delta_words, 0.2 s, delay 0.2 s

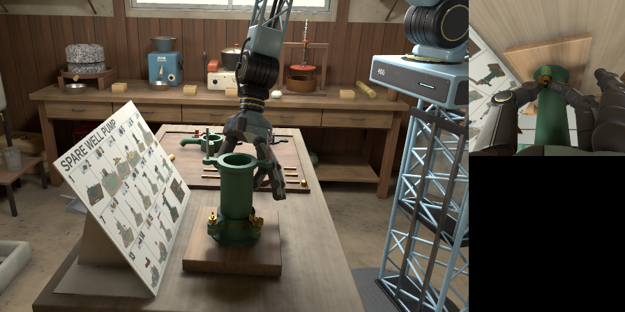R 19 403 813, -14 90 -42, 95 0 -31, 9, tips 0 -17 175, 30 97 175, 0 15 177, -30 97 175. Base. Camera 1392, 1 37 93, 100 -2 0

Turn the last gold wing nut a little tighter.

R right 2 away 1 tipnear 4 cw 11 tipleft 2 close 9t500521490i500499501m500472486r500498501 B500500500
